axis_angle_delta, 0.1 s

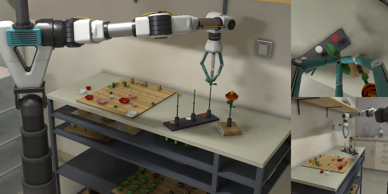R 51 -865 219, 0 0 -100, -74 -68 0, 7, tips 0 -12 199, 8 4 198, -8 4 199. Base. Camera -1778 -198 927, 91 -17 -39, -18 -98 1

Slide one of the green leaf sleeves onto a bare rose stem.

position: 0.0 0.0 -0.6; rotation: -0.97 -0.21 0.14 0.1; gripper: 0.0; thumb: 0.0 1.0 -0.4; index: -1.0 -0.7 -0.5; middle: 1.1 -0.8 -0.5
base: 0.0 0.0 0.0
